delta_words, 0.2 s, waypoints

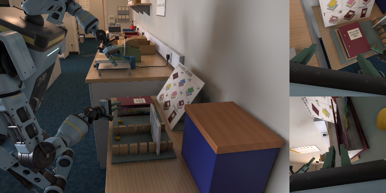R -148 514 1013, 64 10 76, 3 99 -15, 15. L -162 326 1274, 60 76 -25, -38 0 -92, 110. Base. Camera 591, 0 41 91, 100 -1 0

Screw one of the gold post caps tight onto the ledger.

R left 8 up 1 near 15 cw 2 close 1 L right 0
